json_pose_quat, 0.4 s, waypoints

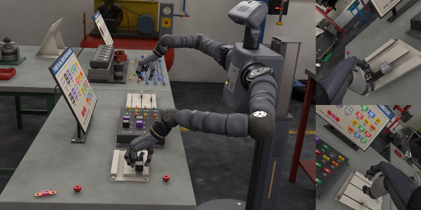R 480 -319 983, 0 0 -100, 100 -7 0, 23, tips 14 28 124, 24 66 125, 6 65 125, -10 40 66, -22 39 60. L 557 350 847, 0 0 -100, -100 8 0, 35, tips 15 -22 124, 24 -72 126, 6 -73 125, -10 -40 66, -22 -39 59. Base. Camera 672 1611 1554, -13 -93 -35, -99 12 5
{"right": {"position": [0.480, -0.319, 0.983], "rotation": [0.001, -0.732, -0.681, 0.000], "gripper": 0.023, "thumb": [0.014, 0.028, 0.124], "index": [0.024, 0.066, 0.125], "middle": [0.006, 0.065, 0.125], "ring": [-0.010, 0.040, 0.066], "little": [-0.022, 0.039, 0.060]}, "left": {"position": [0.557, 0.350, 0.847], "rotation": [0.001, -0.679, 0.735, 0.000], "gripper": 0.035, "thumb": [0.015, -0.022, 0.124], "index": [0.024, -0.072, 0.126], "middle": [0.006, -0.073, 0.125], "ring": [-0.010, -0.040, 0.066], "little": [-0.022, -0.039, 0.059]}, "base": [0.000, 0.000, 0.000]}

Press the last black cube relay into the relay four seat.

{"right": {"position": [0.480, -0.320, 0.983], "thumb": [0.015, 0.028, 0.124], "little": [-0.022, 0.039, 0.059]}, "left": {"position": [0.558, 0.349, 0.845], "gripper": 0.022, "thumb": [0.015, -0.028, 0.124], "index": [0.024, -0.064, 0.126], "middle": [0.006, -0.064, 0.125], "ring": [-0.011, -0.040, 0.066], "little": [-0.021, -0.039, 0.059]}}
